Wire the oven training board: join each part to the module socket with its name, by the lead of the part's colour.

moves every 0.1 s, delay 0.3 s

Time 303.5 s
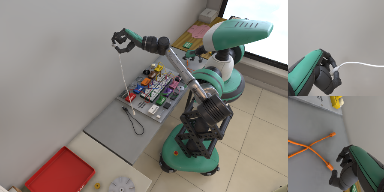C548 R610771603508590543401500517014t517527606i517567608m506544574r490540566l478539559e686665563 L469613423410536475543559432002t517466606i519443608m506455563r490457556l478458551e567636352

Le464531494
Le463532498
Le464532501
Le465530505
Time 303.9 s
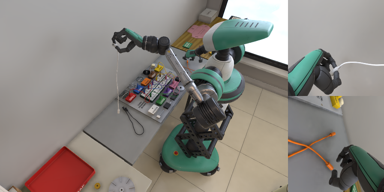C548 R610771603508590543401500517014t517527606i517567608m506544574r490540566l478539559e686665563 L469613423410536475543559432002t517466606i519443608m506455563r490457556l478458551e558644350

Le467528508
Le472524509
L500500500e478519509
Le484513508
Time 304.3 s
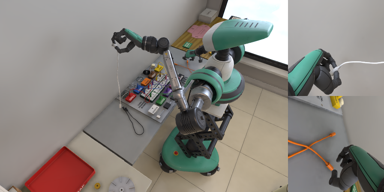C548 R610771603508590543401500517014t517527606i517567608m507544574r490540566l478539559e686665563 L469613423410536475543559432002t517466606i519443608m506455563r490457556l478458551e544656352

hold
L500499500499499501500e494505503
L501493500494499503500e499497501
L501489500486499504500
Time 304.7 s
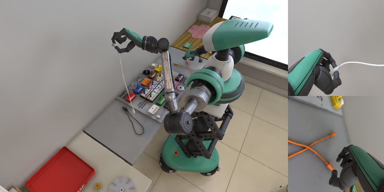C548 R610771603508590543401500517014t517527606i517567608m507544574r490540566l478539559e686665563 L469613423410536475543559432002t517466606i519443608m506455563r490457556l478458551e537662355

L502485500482499505500
L502485500480499505500
L502488500480498505500
L502489499480498504500
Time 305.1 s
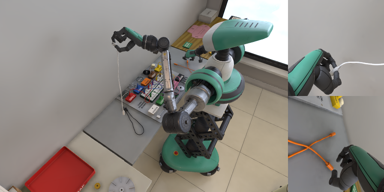C548 R610771603508590543401500517014t517527606i517567608m507544574r490540566l478539559e686665563 L469610422409529469542552426002t517466606i519443608m506455563r490457556l478458551e538658355

L501492499480499503500
L501493499480499503500
L501495500480499502500
L501496499481499502500
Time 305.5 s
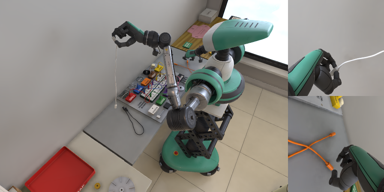C548 R610771603508590543401500517014t517527606i517567608m507544574r490540566l478539559e686665563 L469605422409515462541535416002t517466606i519443608m506455563r490457556l478458551e540654354

L501497499483499501500
L501499499486499500500
L501507500492499496500
L501518500498500492500
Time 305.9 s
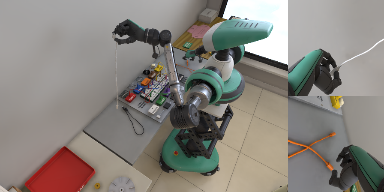C548 R610771603508590543401500517014t517527606i517567608m506544574r490540566l478539559e686665563 L470602421409500458542512410002t517466606i519443608m506455563r490457556l478458551e543650354

L501531501501500487500
L500541501503500483500
L500549501503499480500
L501553501503499480500
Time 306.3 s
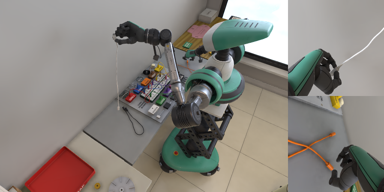C548 R610771603508590543401500517014t517527606i517567608m507544574r490540566l478539559e686665563 L470605421410499457543498410002t517466606i519443608m506455563r490457556l478458551e544649354

L502555503503499480500
L503555505504499481500
L505554506504499481500
L508553508504499480500
